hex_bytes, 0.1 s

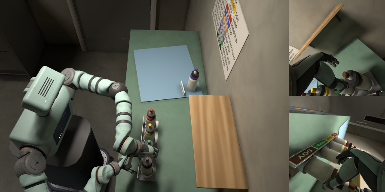R -39 1159 363, 84 53 -8, 9 0 100, 72, tips 13 -3 105, 18 82 106, 3 82 105. L 18 1058 365, 0 100 0, -97 0 -22, 55, tips 12 -5 105, 20 -73 105, 5 -73 105. Base. Camera 1306, 0 83 55, 100 0 0

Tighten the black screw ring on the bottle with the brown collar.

82180989F8008008001A38008008008008008008008008008008008008008008004FF800800800800800800800800800800800800
